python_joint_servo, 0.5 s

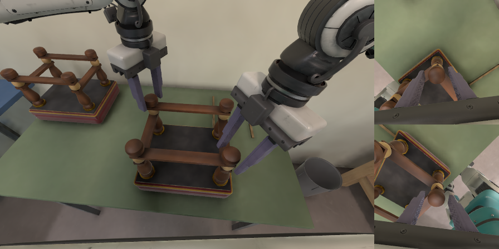R joints 114 48 -99 130 -64 74 -35, 298 -104 231, -9 24 -97, -91 -40 -1, 58. L joints 107 24 -98 89 -76 90 -63, 484 96 228, 1 3 -100, 81 -59 -1, 58. Torso joints 378. Base. Camera 145 -2 540, 62 -2 -79, -3 -100 0
right.servo_j([1.994, 0.834, -1.725, 2.270, -1.112, 1.299, -0.606])
right.gripper.move(0.058)
left.servo_j([1.870, 0.418, -1.717, 1.547, -1.322, 1.576, -1.096])
left.gripper.move(0.058)
torso.move(0.378)
base.move(0.000, 0.000, 0.000)

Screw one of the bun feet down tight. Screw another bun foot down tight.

right.servo_j([2.020, 0.782, -1.612, 2.224, -1.050, 1.426, -1.066])
left.servo_j([1.950, 0.410, -1.716, 1.510, -1.249, 1.613, -0.562])
